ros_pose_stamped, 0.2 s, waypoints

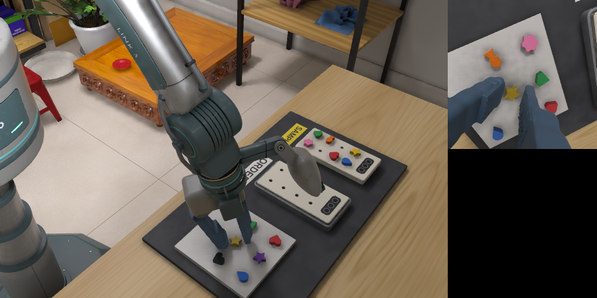R 685 28 38, 18 14 -97, 75 62 22, 24. Camera 885 -396 660, -35 64 -68, 88 48 0
pose: {position: {x: 0.6845, y: 0.0282, z: 0.0378}, orientation: {x: 0.422, y: 0.899, z: 0.101, w: 0.050}}
gripper: {position: 0.0242}

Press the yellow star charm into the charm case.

pose: {position: {x: 0.6838, y: 0.0273, z: 0.0294}, orientation: {x: 0.422, y: 0.899, z: 0.102, w: 0.051}}
